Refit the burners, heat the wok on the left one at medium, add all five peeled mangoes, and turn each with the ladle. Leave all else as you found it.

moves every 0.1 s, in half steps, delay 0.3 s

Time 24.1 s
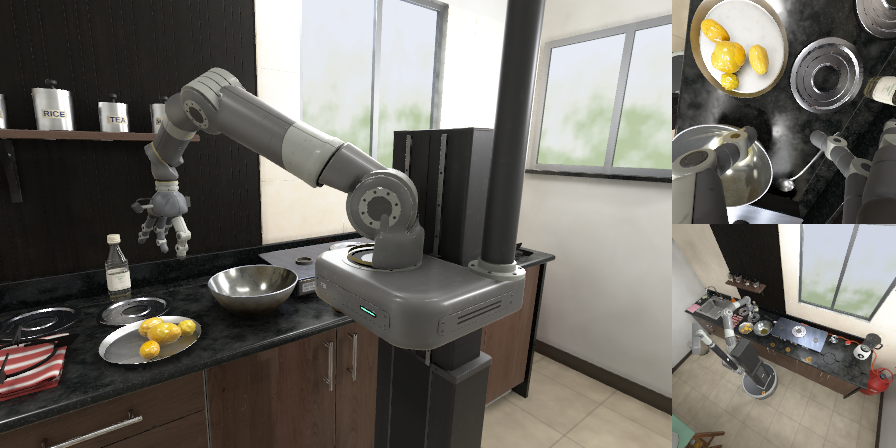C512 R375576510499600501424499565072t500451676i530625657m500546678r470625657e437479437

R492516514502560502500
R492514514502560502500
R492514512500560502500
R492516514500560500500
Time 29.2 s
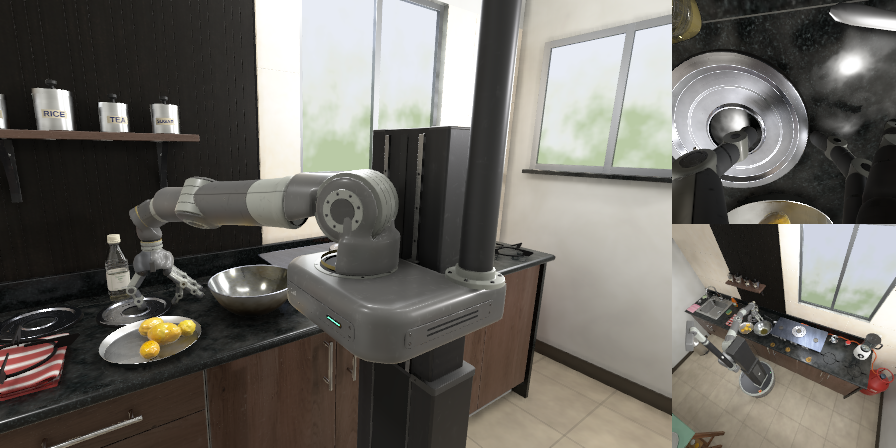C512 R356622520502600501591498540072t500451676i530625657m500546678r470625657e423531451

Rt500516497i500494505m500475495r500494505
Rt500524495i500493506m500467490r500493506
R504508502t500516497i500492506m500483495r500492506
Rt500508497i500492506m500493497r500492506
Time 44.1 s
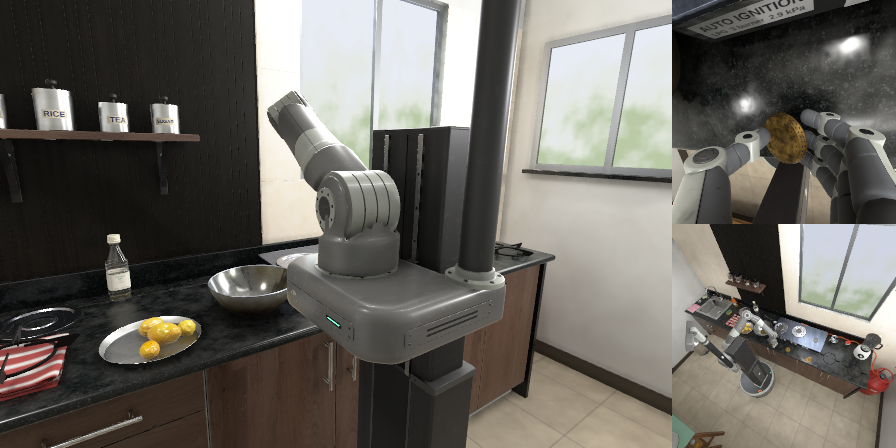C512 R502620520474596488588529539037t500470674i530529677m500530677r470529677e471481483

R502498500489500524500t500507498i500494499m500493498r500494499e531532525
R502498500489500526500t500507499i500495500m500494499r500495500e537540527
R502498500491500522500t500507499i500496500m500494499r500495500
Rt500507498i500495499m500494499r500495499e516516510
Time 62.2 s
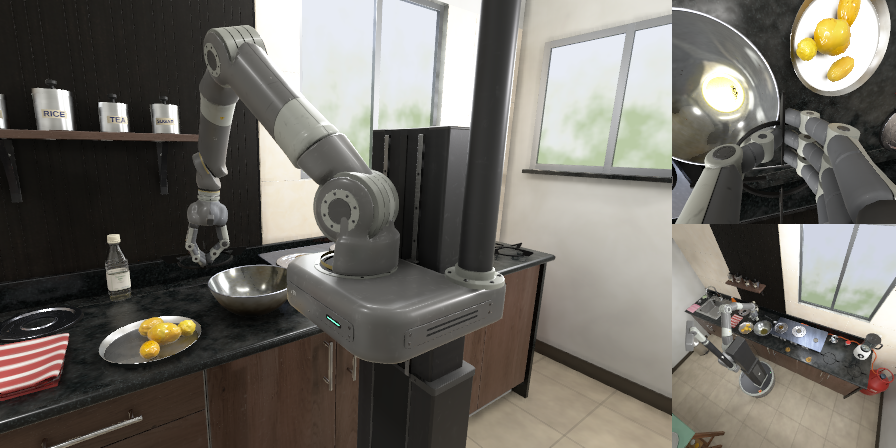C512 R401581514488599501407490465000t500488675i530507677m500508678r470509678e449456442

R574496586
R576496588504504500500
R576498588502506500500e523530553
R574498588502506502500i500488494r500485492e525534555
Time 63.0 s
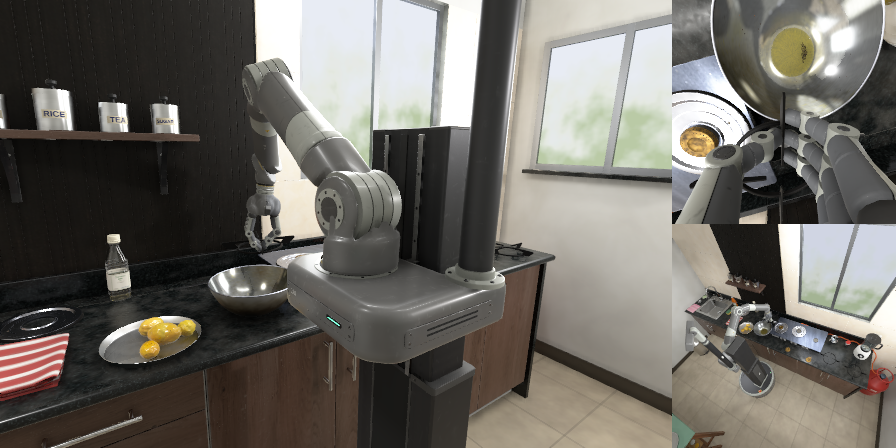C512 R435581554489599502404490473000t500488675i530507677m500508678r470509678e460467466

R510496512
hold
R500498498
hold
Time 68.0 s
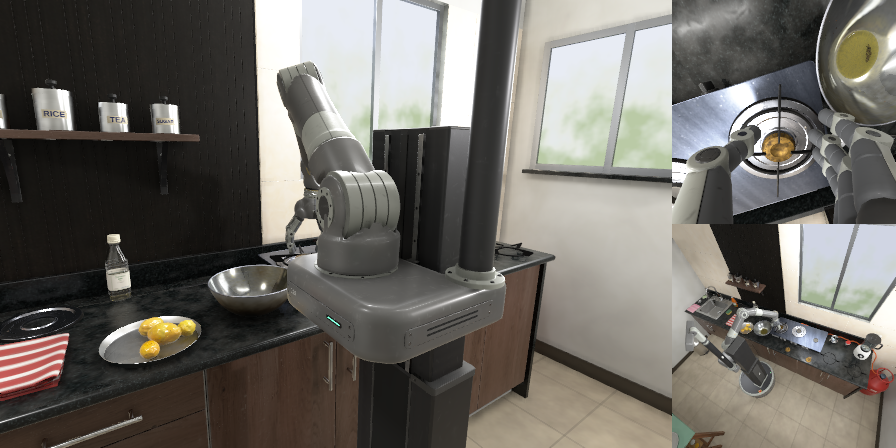C512 R471585561489599503403490476083t500447683i530570683m500554684r470570683e476465475

Rt500494498i500505496
R498498498500504500500t500501499m500497500
R486490492500524500500t500511500m500488500e474494483
R470482483500546498500
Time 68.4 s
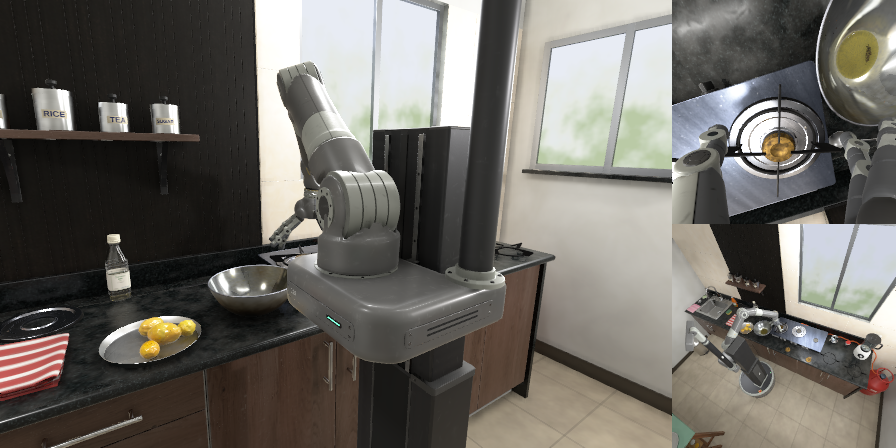C512 R471585561489599503403490476152t500410677i530622660m500590678r470622659e476465475

R461480479498558498500t500510499m500490499
R457480477498562498500t500508499m500490499
R457484477498564498500t500507499m500489499
R453488475498562500500t500506500m500488500
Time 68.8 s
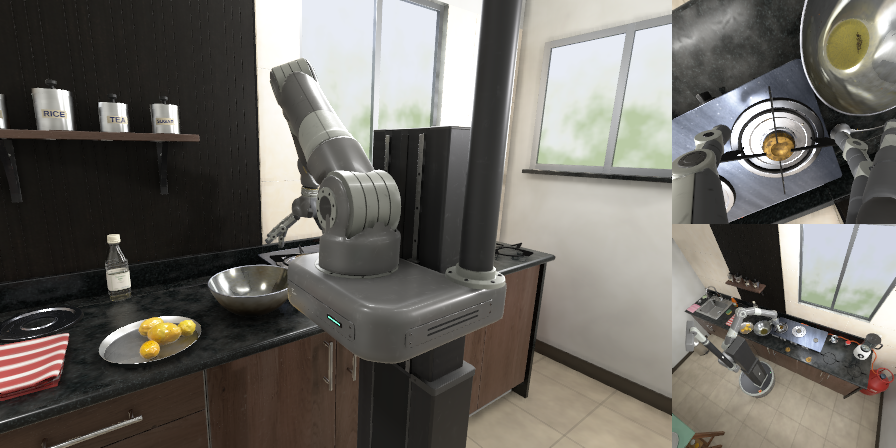C512 R468583559490599505401490494139t500417677i530625657m500579679r470624657e471464471

R449492473498562500500t500507500m500487500
R449494473498562498500t500508500m500487501
R447496473498562498500t500508499m500488500
R447500473498562500500t500509500m500488500
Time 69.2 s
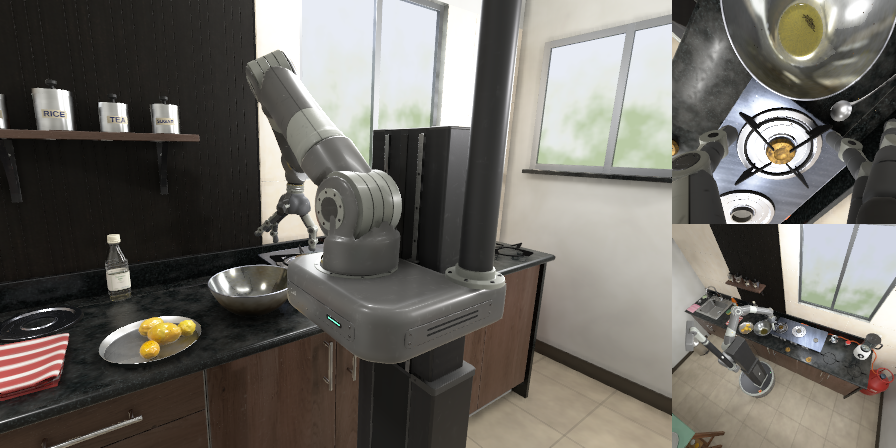C512 R458580554493600507410491542118t500425676i530625657m500567678r470625657e460463463

R449502473498562500500t500509500m500495500e445524462
R451500475498562500500t500509500m500495500e445528462
R449500475498562500500t500510500
R451500475498562500500t500510500
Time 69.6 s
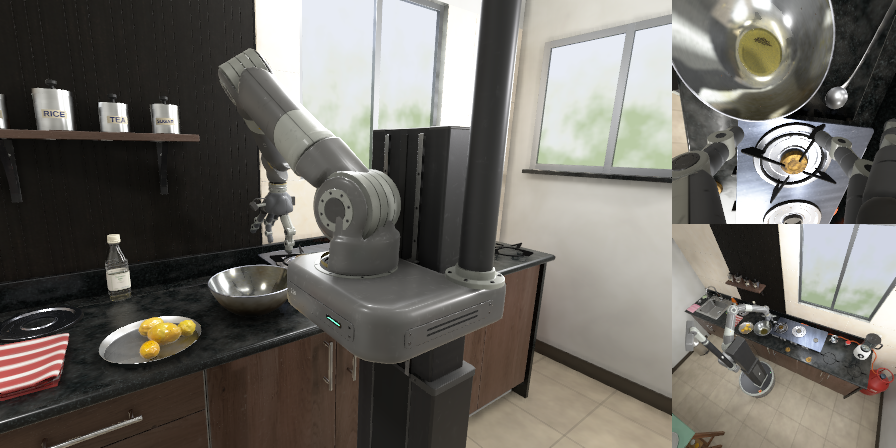C512 R447579548498600508441492580094t500434676i530625657m500551678r470625657e448465454

R451500475498562502500t500510500
R451500473498562502500t500505500i500498501m500488499r500498502
R451500473498562502500i500499500m500499500r500500499
R449500475500562502500t500505499i500499500m500494499r500499501
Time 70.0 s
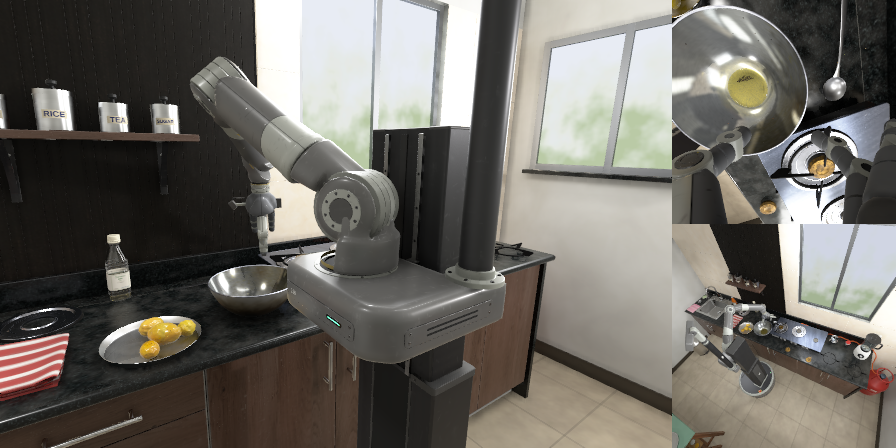C512 R437579543501600507480493598081t500443676i530625657m500547678r470625657e437472446

R449502475500562502500t500502500i500502499m500506501r500501499
R449506473498562502500m500505500e467542473
R449510473498562502500
R453512475498562502500m500502500
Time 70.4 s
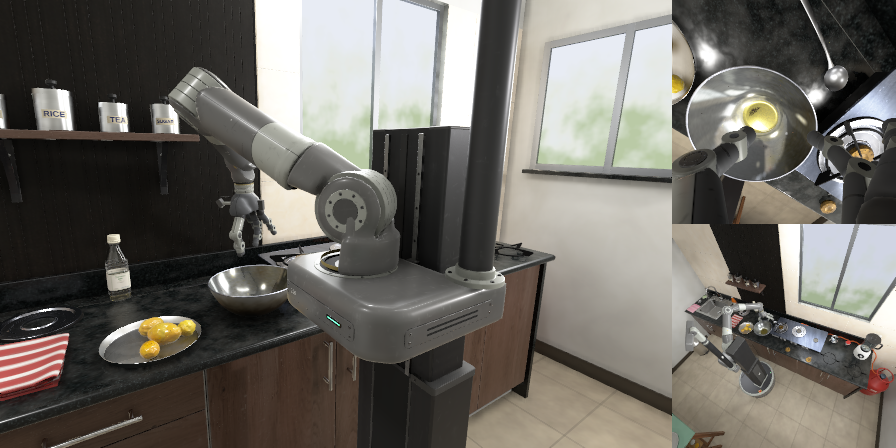C512 R426579537503600505529494596069t500449676i530623658m500542678r470623658e429478439

R457514479500562502500
R459518479500562502500
R463520481500558502500
R470518483500548502500
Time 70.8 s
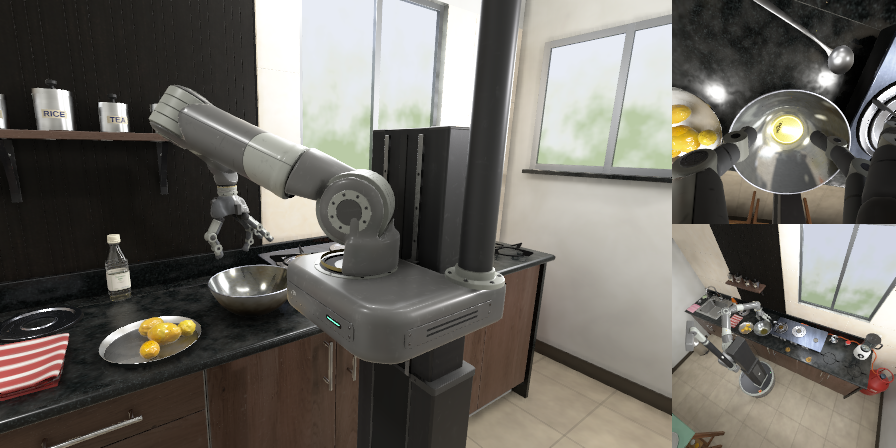C512 R413580530504600502575496566072t500451676i530624657m500546678r470624657e422487434

R484510490500528502500
R494504498500508502500
R500500500
hold
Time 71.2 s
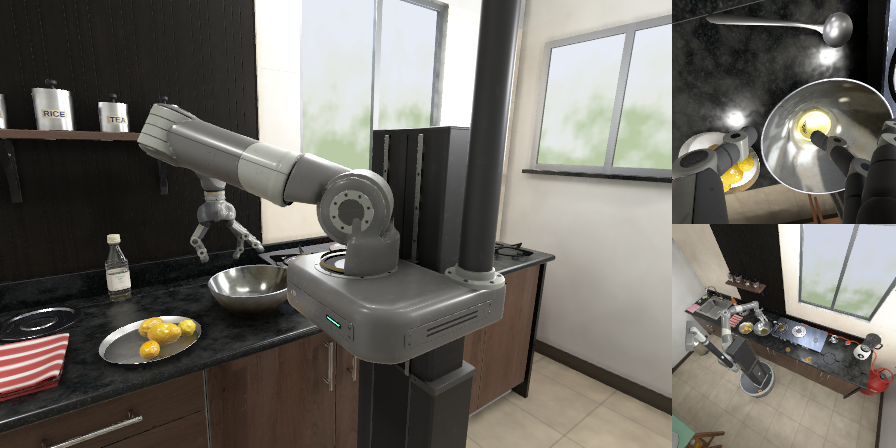C512 R405585526503600501596497527072t500451676i530624658m500547678r470624657e418496430

hold
B505500500
B513500500
B522500499
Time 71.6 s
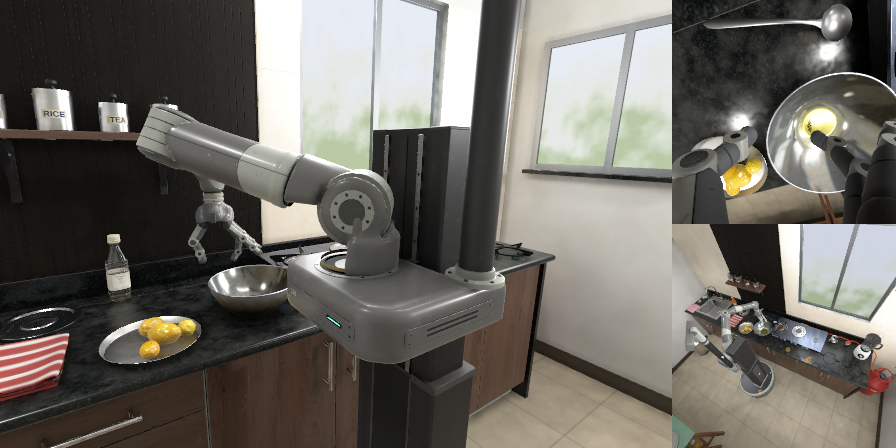C512 R404585526502600501597497524072t500451676i530624658m500547678r470624657e418496430

B531500499
B540500499
B547500499
B553500499
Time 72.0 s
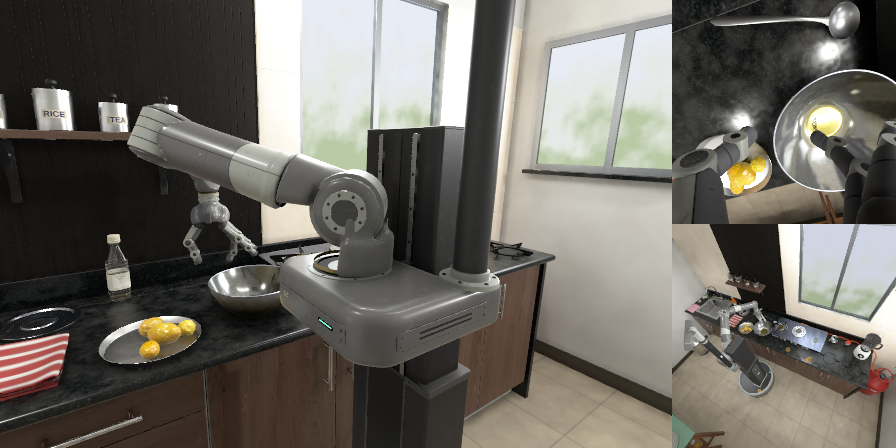C512 R400585522502600500597498524072t500451676i530624658m500547678r470624657e413496427

B558500499
B562500498
B565500498
B567500499
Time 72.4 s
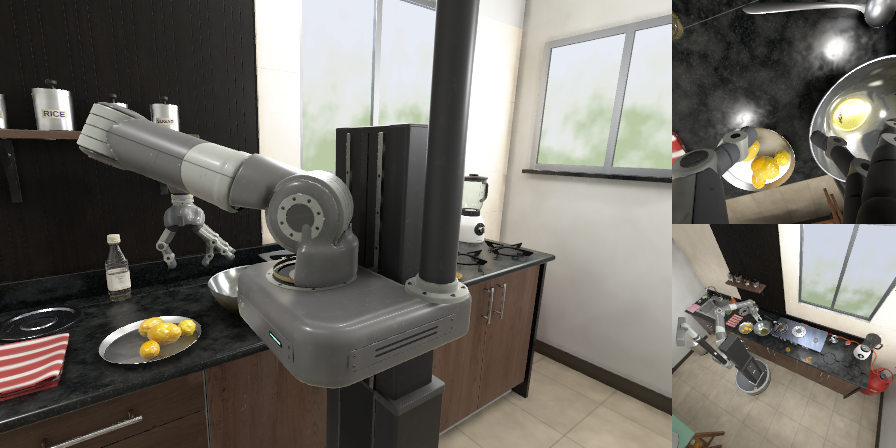C512 R383585511502600500597498524072t500451676i530624658m500547678r470624657e396496415

B568500499
B567500499
B564500499
B560500499
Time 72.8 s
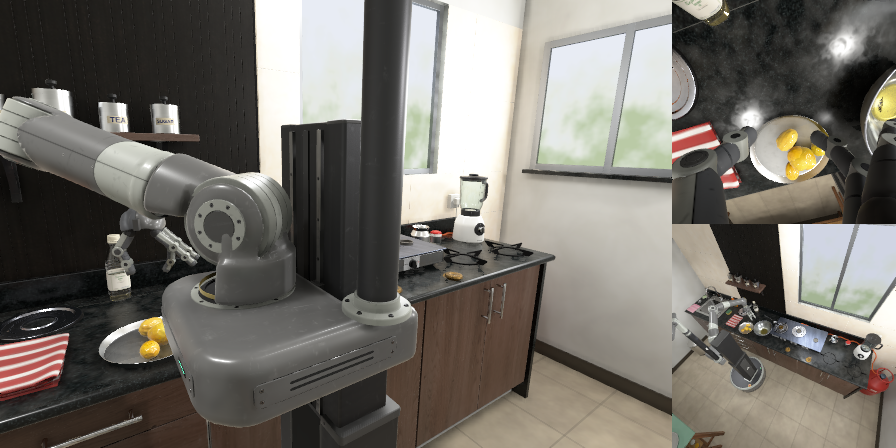C512 R362585498502600501597498523072t500451676i530624658m500547678r470624657e372496399

B556500499
B551500500
B544500500
B535500500
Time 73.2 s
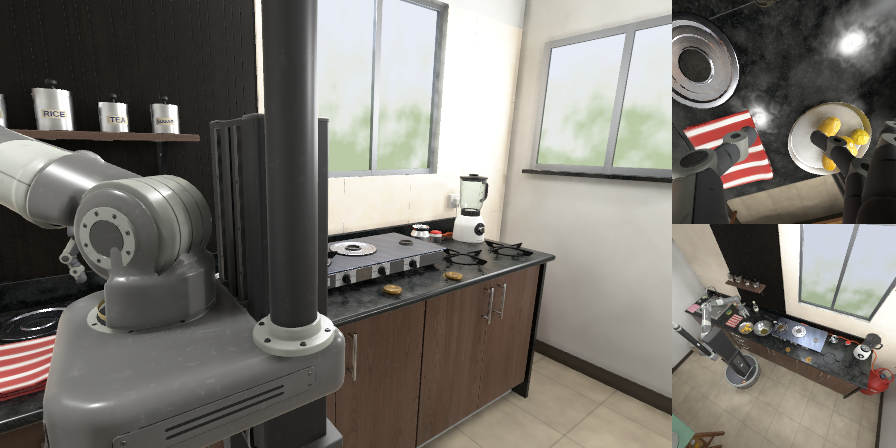C512 R335585480503600501597497523072t500451676i530624658m500547678r470624657e349496384

B527500499
B519500499
B509500500
hold
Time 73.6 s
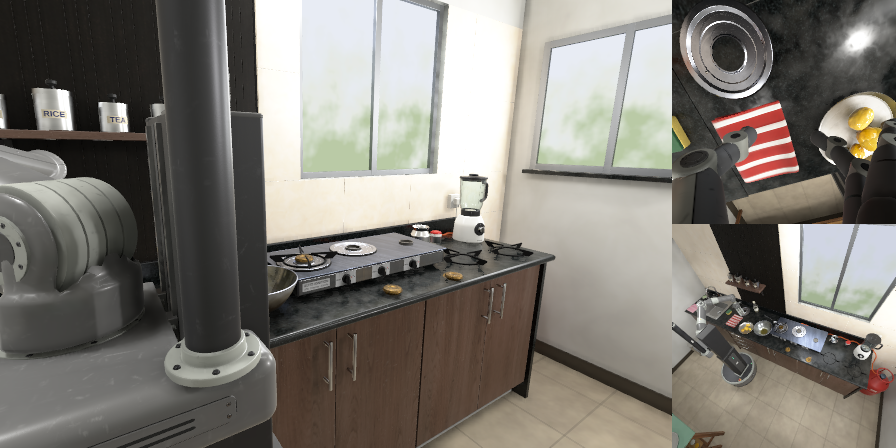C512 R320585470503600501597497523072t500451676i530624658m500547678r470624657e332496373

hold
hold
hold
hold
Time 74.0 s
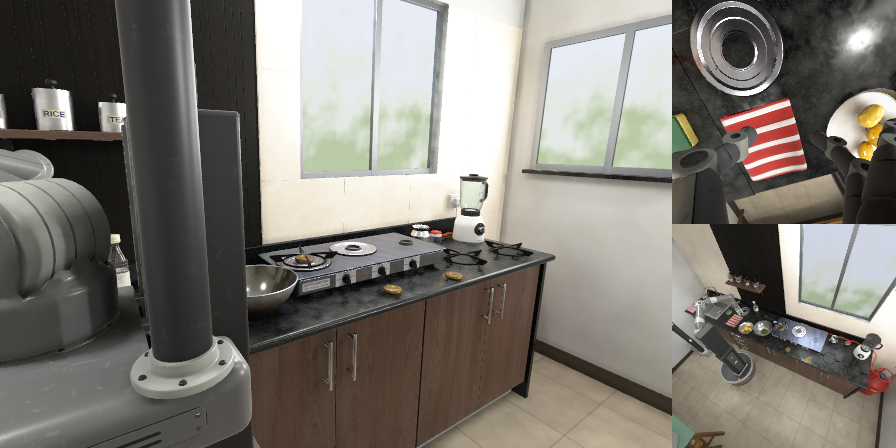C512 R315585466503600501597497523072t500451676i530624658m500547678r470624657e328496370

hold
R490510516
R475522535
R458534557
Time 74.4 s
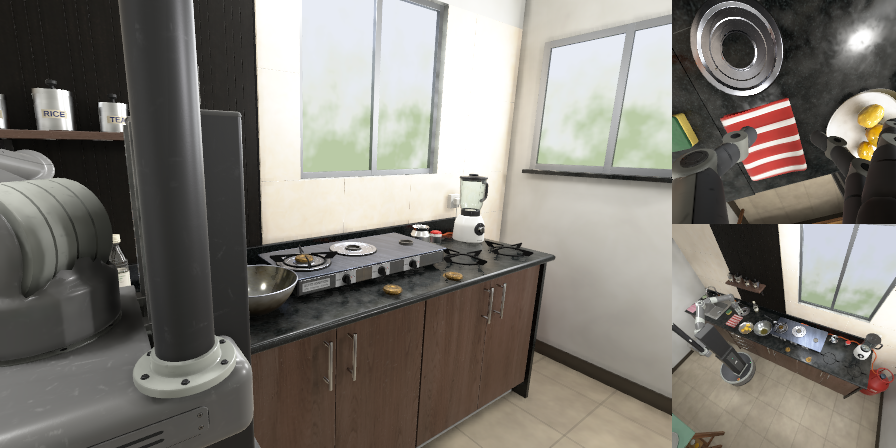C512 R315585466502600501597497523072t500451676i530624658m500547678r470624657e328496370

R450542569500498500500
R452542567
R456538561
R463532551
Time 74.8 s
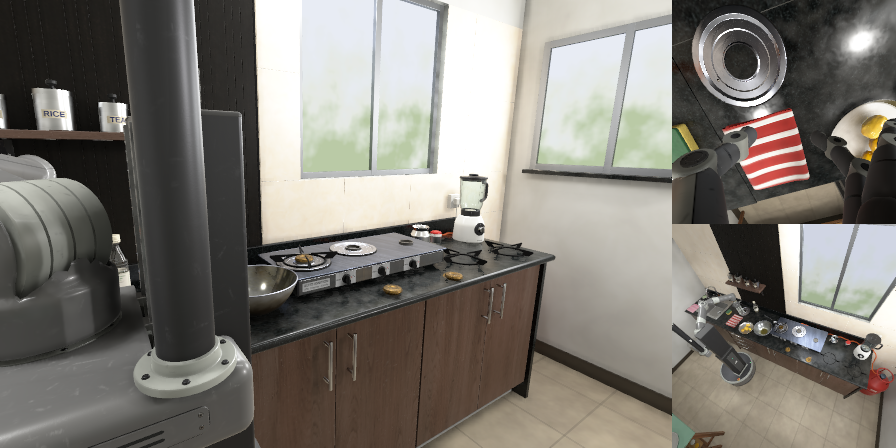C512 R310589474503600500597497523072t500451676i530624658m500547678r470624657e329502379

R471526541
R479516525
R492506512
hold
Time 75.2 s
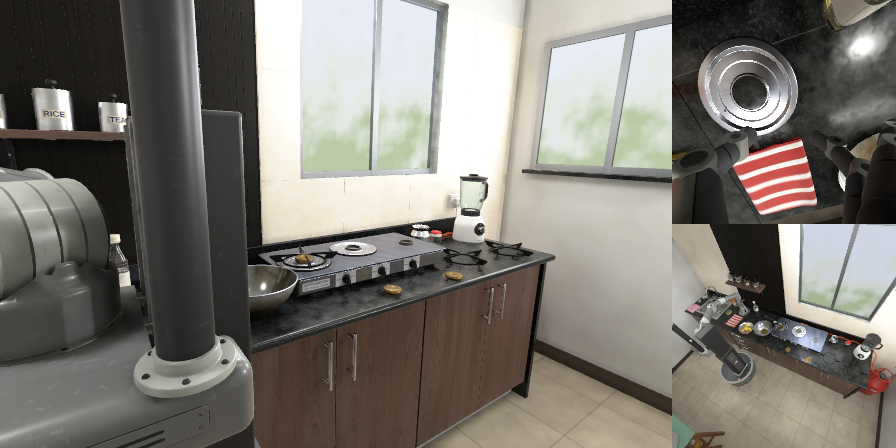C512 R300598487504600500597496524072t500451676i530624658m500547678r470624657e337516398

hold
hold
hold
R500518506
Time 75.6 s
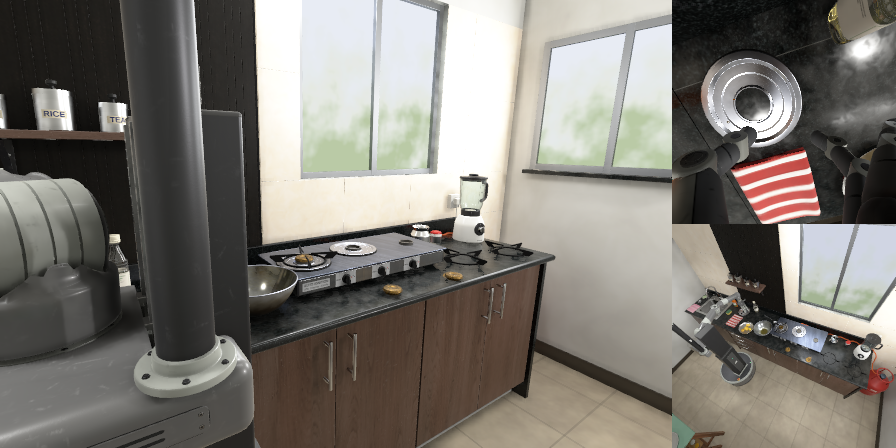C512 R298600491503600500597497524072t500451676i530624658m500547678r470624657e341519403

R502540512500498502500
R502556518
R502560518
R502560512
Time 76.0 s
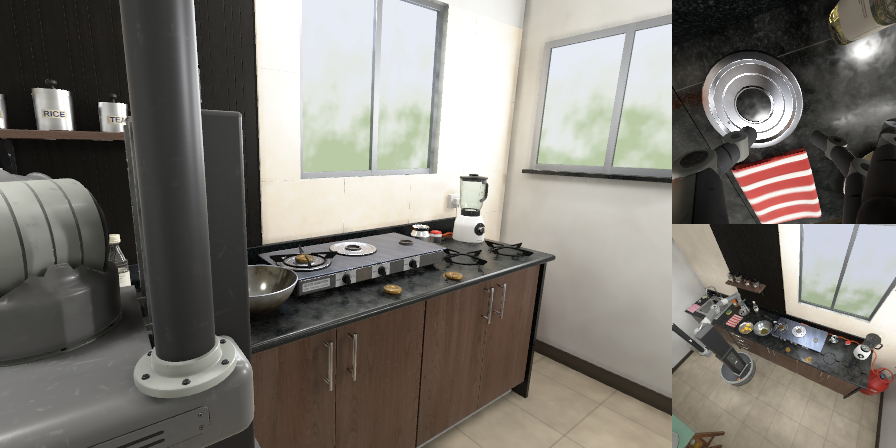C512 R297601491503600501597497524072t500451676i530624658m500547678r470624657e342520404

R500552508
R498544504
R498536502
R500520502
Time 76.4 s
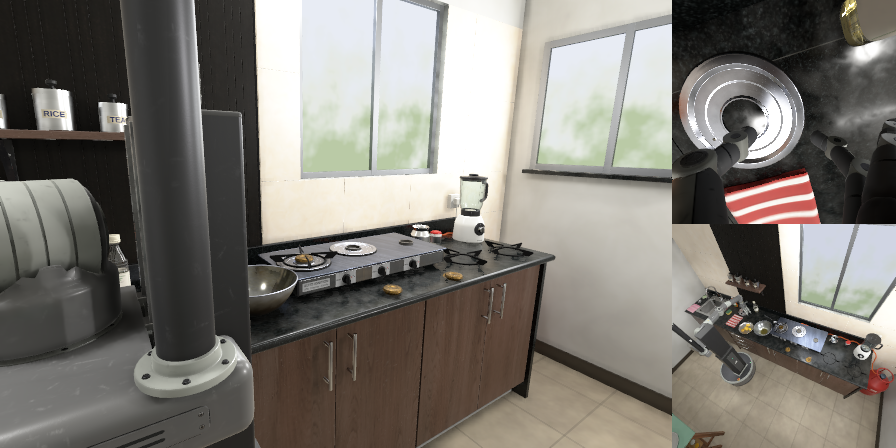C512 R298615494503600500597497525072t500451676i530624658m500547678r470624657e349530412

R500506502
hold
hold
hold
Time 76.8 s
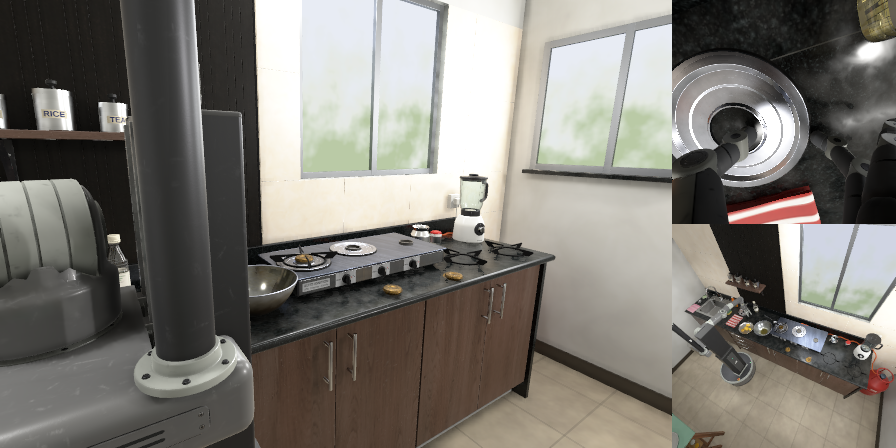C512 R298622495502600501597498525072t500451676i530624658m500547678r470624657e355537417

R500504500t500499500
Rt500502496m500497496
R502506500t500505499i500499500m500491499r500498501
Rt500512498i500496503m500481497r500493506
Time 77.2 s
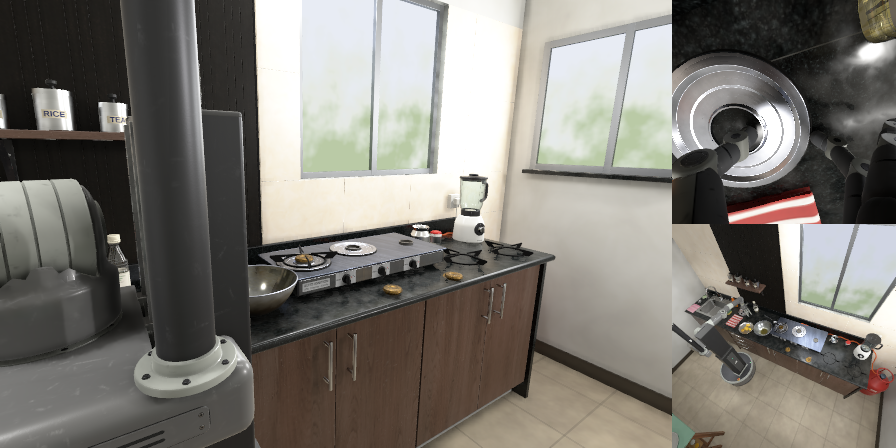C512 R298622495501600500597498525071t500452676i530624658m500547678r470624657e356537417

R502504498t500514498i500494505m500480497r500493506
R502506498t500508499i500497503m500491498r500493506
R502508498t500499500m500504500r500492506
Rt500496500i500503497m500506500r500496503
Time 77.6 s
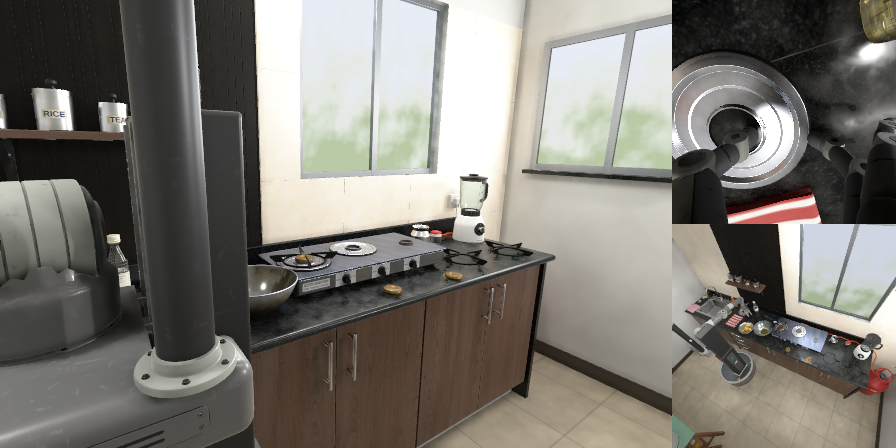C512 R297622495501600501597499525060t500455674i530620661m500539676r470622659e357538418

Ri500503497r500499500
Rt500497500i500501499m500502500r500502498
Rt500498500i500498501m500499499
R500500500500500500500t500499499i500497502m500497498r500501500
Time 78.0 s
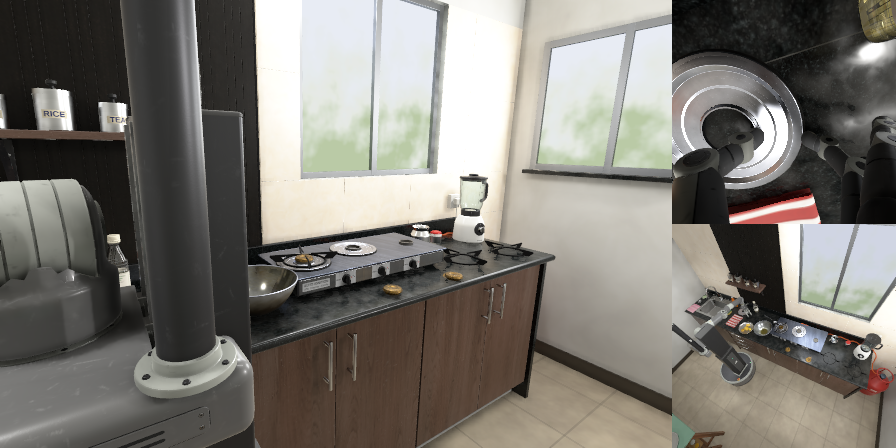C512 R298623495501600501597499525049t500462673i530616664m500534675r470613666e357538418

Rt500500499i500497502m500496498
Rt500501499m500496498r500498501
Rt500503498i500498502m500496498r500498501
Rt500503498m500496498r500498501
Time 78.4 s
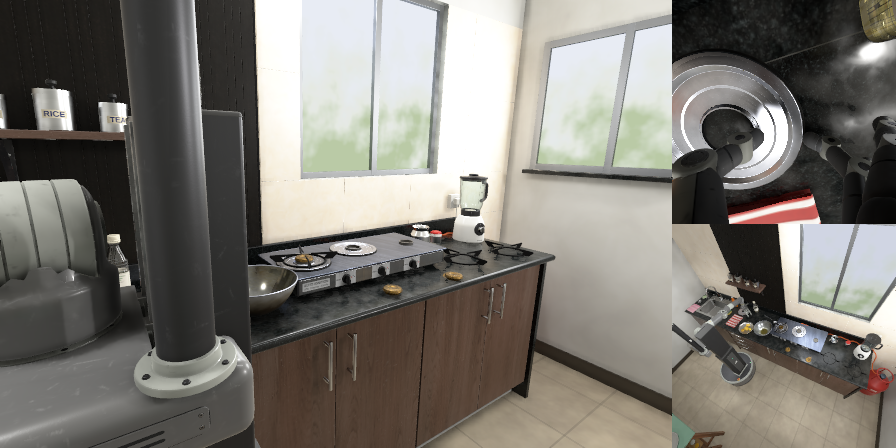C512 R298623495501600500597499525050t500461672i530615664m500535674r470615664e357538418

R500500500t500504498i500498502m500495498r500499501
R500504498t500504498i500498501m500494498r500498502
R500508498t500505497m500493497r500498502
R500506498500500498500t500506498m500492497r500497502
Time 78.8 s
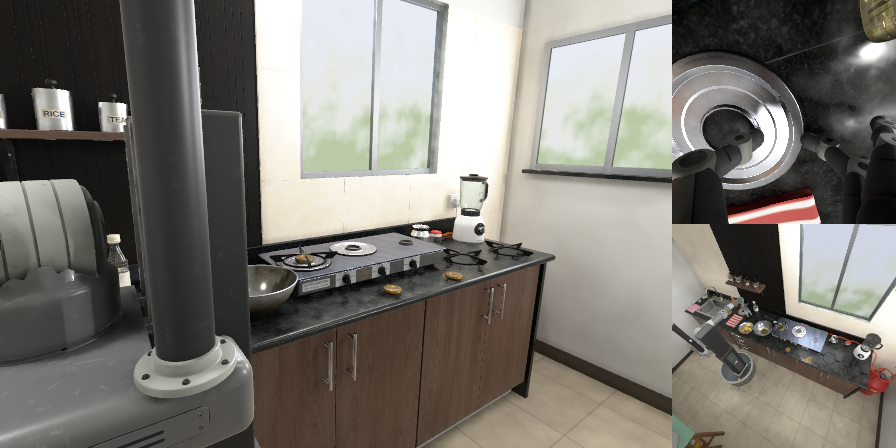C512 R298623495501600500597499525046t500462670i530614666m500532672r470613666e357538418

Rt500507497i500498501m500490496r500499501
Rt500508497i500497502m500489496r500499500
R500504500500500500500i500497502m500488495r500499500
R500496500t500510497i500497502m500487495e492494494
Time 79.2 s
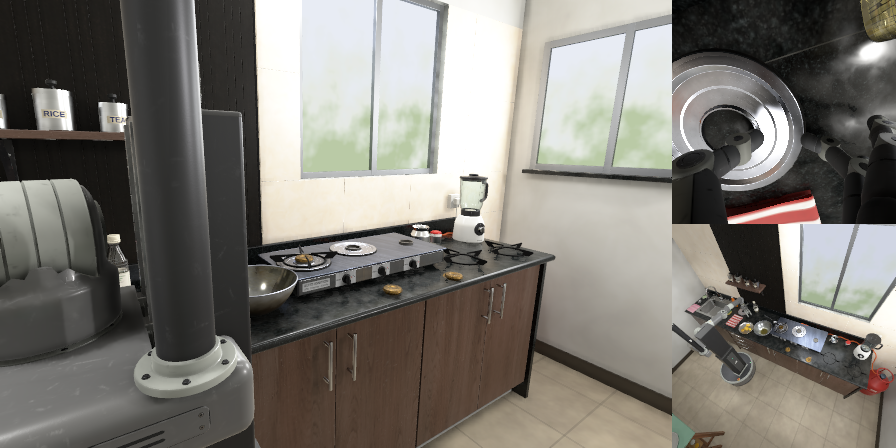C512 R298623495502600501597498525047t500462669i530612667m500532671r470611668e357538418

R502486498t500511496m500485494r500497502e459474469
R504474496i500498501m500484494e447460461
R506466492t500513495i500498501m500483493r500497502
R518456488i500498501m500482492r500497502
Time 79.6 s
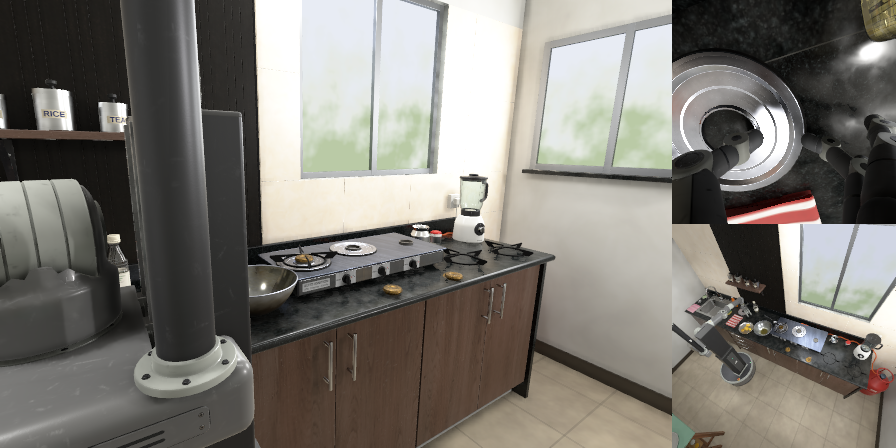C512 R298623495501600501597498525048t500461669i530609669m500533671r470609668e356538417

R524448485t500514495i500498501m500480492
R533442477
R545442473t500515494i500497502m500478491r500498501
R553440471
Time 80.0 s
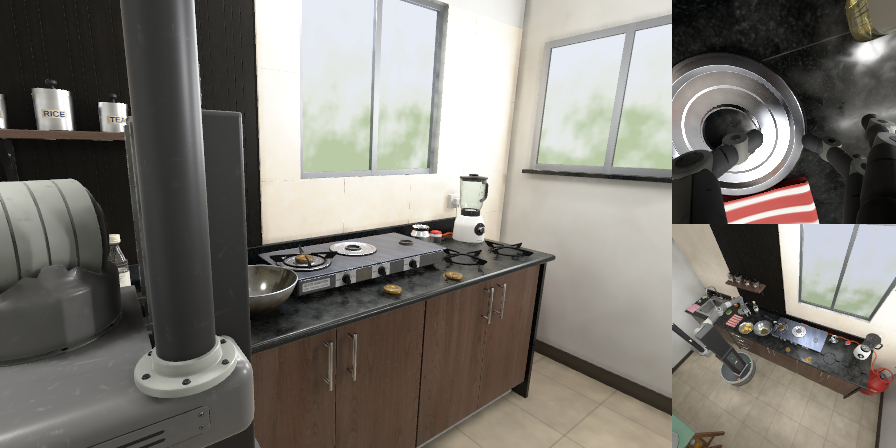C512 R300616494501600501597499525049t500461668i530606670m500533670r470606671e344528408

R561434466498500500500t500517493i500497502m500476490r500497501e477430447
R567428462
R567426462t500518492i500498501m500475488r500497501
R561432466498502498500
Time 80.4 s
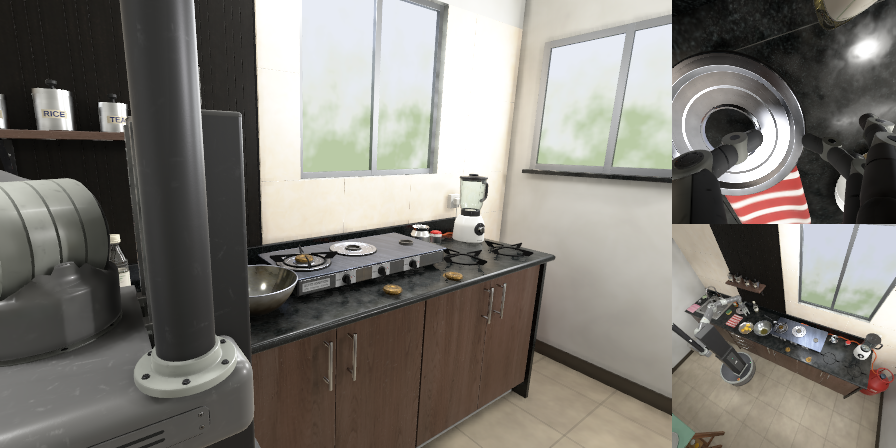C512 R309604488501600501597499525049t500461668i530603672m500533670r470604672e336512395

R547448473t500520492i500497501m500473488r500498501
R532464483
R516480494t500521490i500497501m500472487r500498502
R504492500498500500500t500522490i500498501m500471486r500497502
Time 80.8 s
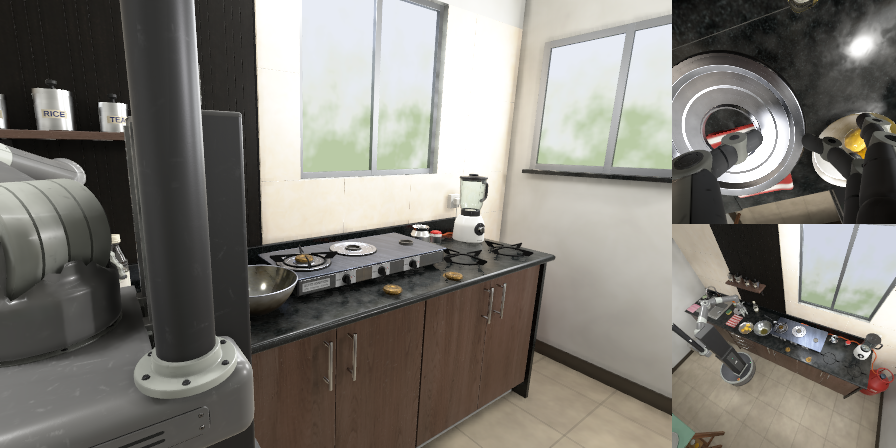C512 R323589480500600501597500524049t500460668i530601673m500533669r470600673e334495384

hold
Rt500523490i500498501m500469485r500497501
hold
B496500500
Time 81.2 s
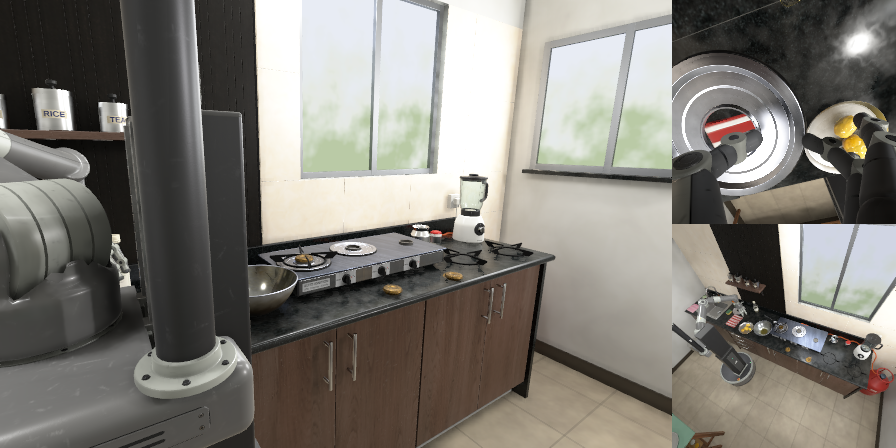C512 R328584477500600500597500524050t500460668i530598674m500533669r470599674e334490381

Ri500498501r500499500 B490500500
B483500500
B476500500
B470500501
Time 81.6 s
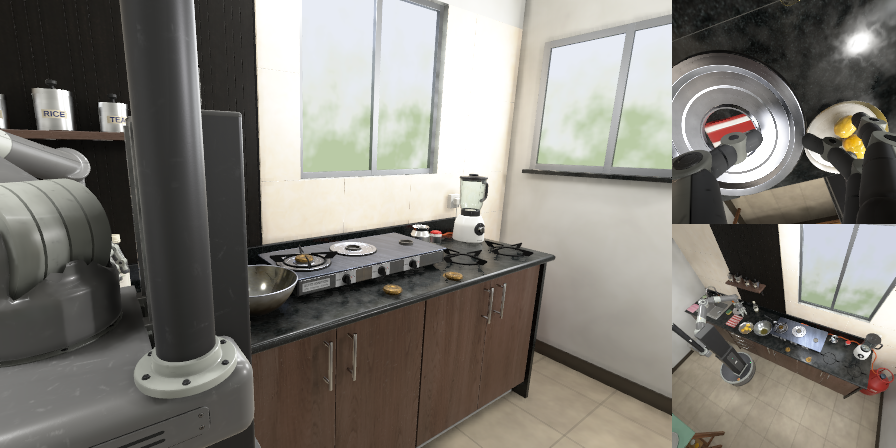C512 R328584477500600500597500524050t500460668i530596675m500534669r470595676e335491382

B464500501
B458500501
B453500501
B448500501
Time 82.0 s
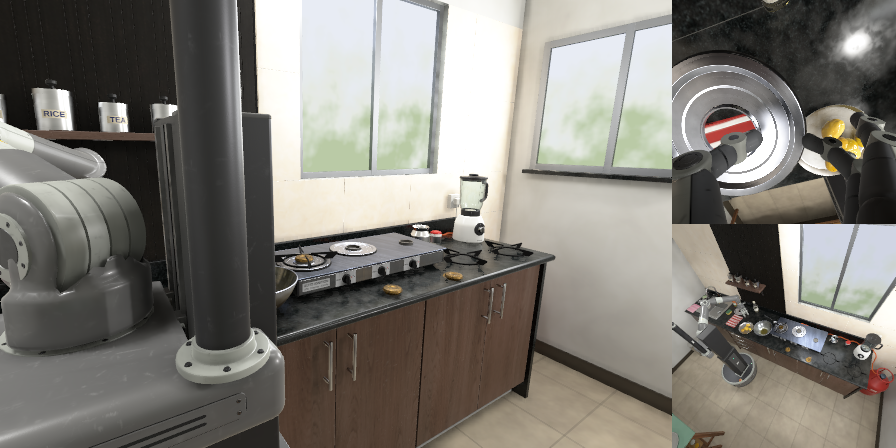C512 R337584483501600500597500524050t500460668i530595676m500534669r470594676e343491388

B443500500
B440500500
B437500501
B434500501
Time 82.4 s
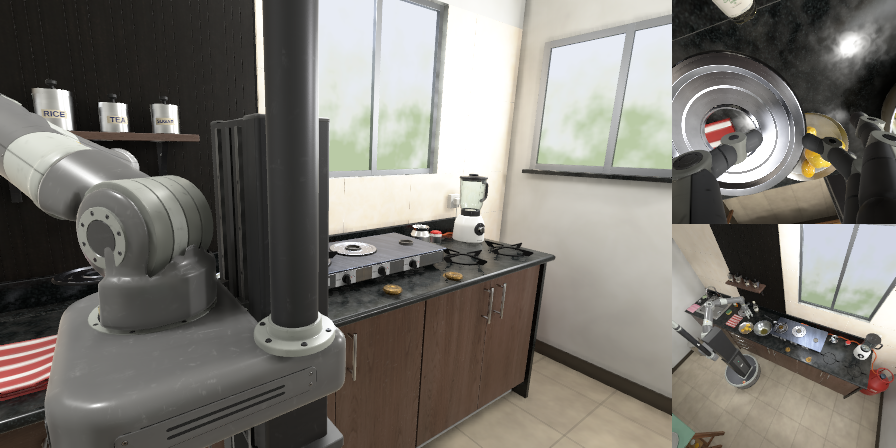C512 R353584494501600500597500524050t500460668i530595676m500534669r470595676e360491399

R500500500 B431500501
B430500501
B430500501
B429500501
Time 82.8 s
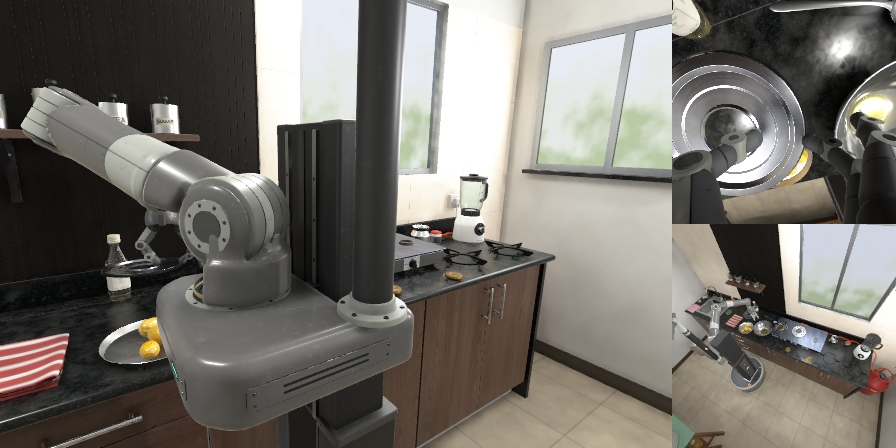C512 R377584510500600500597500524050t500460668i530595676m500534669r470595676e384491414

B430500501
B431500501
B433500501
B436500500
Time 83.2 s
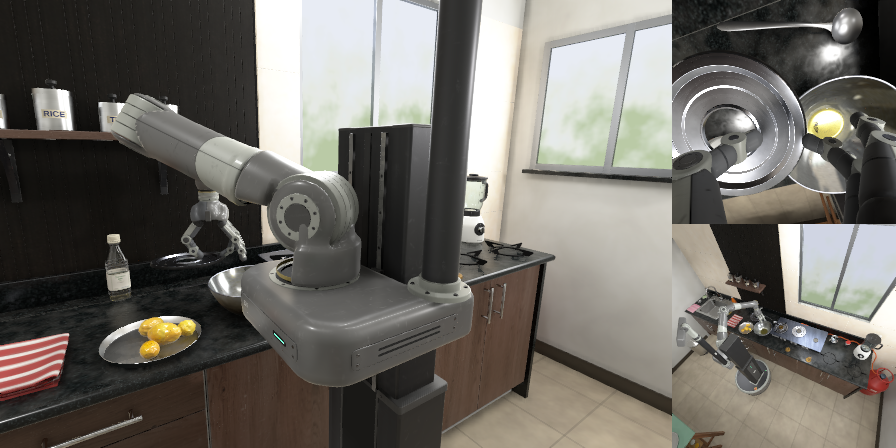C512 R403584527500600500597500525050t500460668i530595676m500534669r470595676e410491432

B439500500
B442500501
B446500501
B451500500
